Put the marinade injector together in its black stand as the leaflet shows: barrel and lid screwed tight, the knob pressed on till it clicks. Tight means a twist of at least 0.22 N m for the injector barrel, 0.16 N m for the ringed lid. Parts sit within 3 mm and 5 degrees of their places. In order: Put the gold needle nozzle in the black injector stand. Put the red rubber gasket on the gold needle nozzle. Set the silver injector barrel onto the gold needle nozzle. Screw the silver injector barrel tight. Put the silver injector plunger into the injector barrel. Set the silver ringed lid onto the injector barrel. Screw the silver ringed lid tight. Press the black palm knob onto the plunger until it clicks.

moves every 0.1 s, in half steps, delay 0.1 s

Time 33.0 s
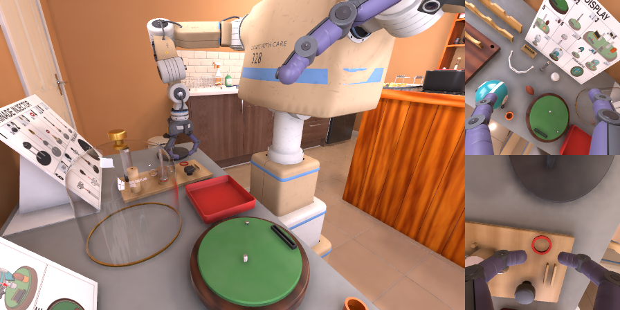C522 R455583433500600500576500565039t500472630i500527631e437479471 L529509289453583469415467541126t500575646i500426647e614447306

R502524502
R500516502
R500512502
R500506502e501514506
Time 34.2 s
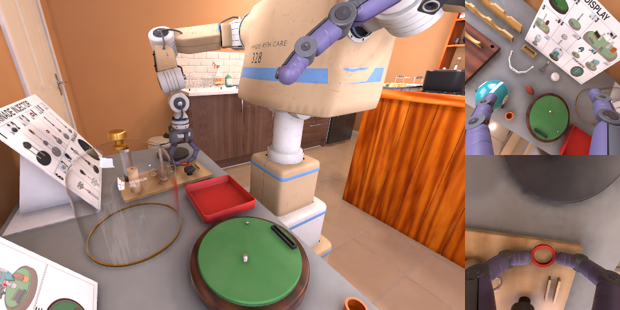C522 R455590433500600500576500565029t500478630i500524630e438484471 L529509289454583469415467541126t500575646i500426647e614447306

Rt500502500i500500501
Rt500499500i500498500
Rt500499499i500497499
Rt500501499i500495499
hold
Rt500502500
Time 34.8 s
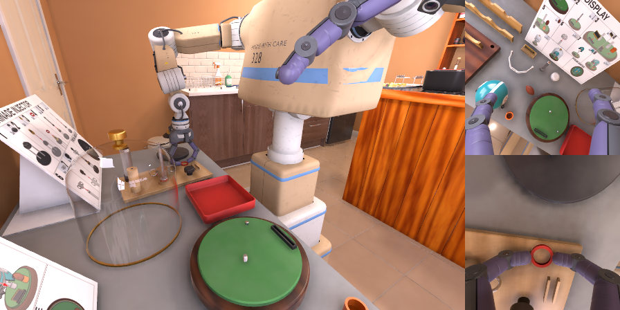C522 R455590433500600500576500565025t500478629i500519629e438485471 L529509289454583469415467541126t500575646i500426647e614447306

Rt500502500
Rt500502500i500498500
R500498502t500502500i500498500
R500496502t500502500
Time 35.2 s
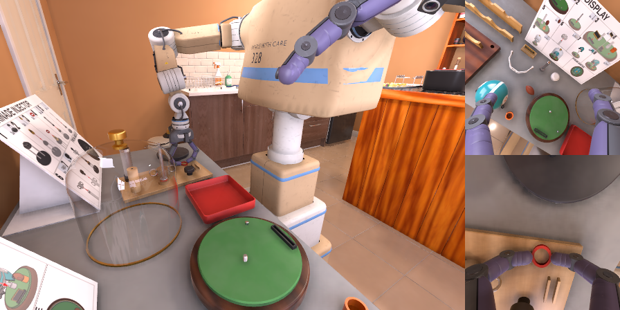C522 R455590433500600500576500565022t500480629i500518630e438484470 L529509289454583469415467541126t500575646i500426647e614447306

R500492502i500498500
R500484502
R500478502t500501500
R500474502
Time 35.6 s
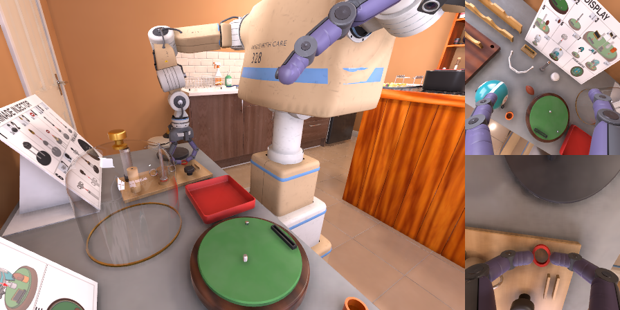C522 R455588433500600500576500565020t500480629i500517630e438484471 L529509289454583469415467541126t500575646i500426647e614447306

R501474504
R501482504t500501500
hold
Ri500500501
